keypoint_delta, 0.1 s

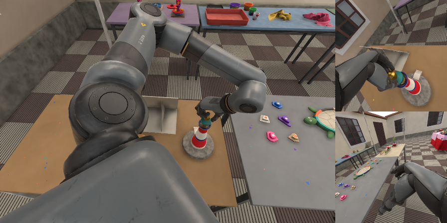R 503 403 -161, 7 67 74, 100 -6 -4, 96, tips 17 -13 122, 29 106 123, 6 107 125, -18 107 121. L 168 507 372, 2 100 0, 76 -1 -65, 29, tips 17 -24 124, 26 -69 125, 6 -69 124, -13 -40 66. Base. Head 56 52. Camera 776, 0 79 62, 100 0 0

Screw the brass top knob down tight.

R500500500 L500501501503500523490499478t500500500i500500500m500500500r500500500 B500500500
